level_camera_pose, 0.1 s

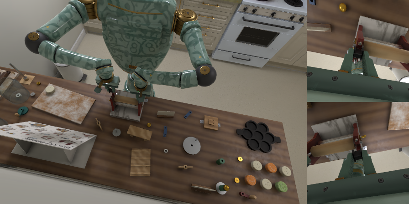R -176 809 518, 1 100 7, -99 0 17, 21. L -10 847 490, 0 100 0, -98 1 18, 21. Base. Camera 1014, 7 87 48, 100 -8 0
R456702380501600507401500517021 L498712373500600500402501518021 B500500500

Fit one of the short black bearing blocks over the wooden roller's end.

R456702380501600507401500517000 L498712373500600499402500518011
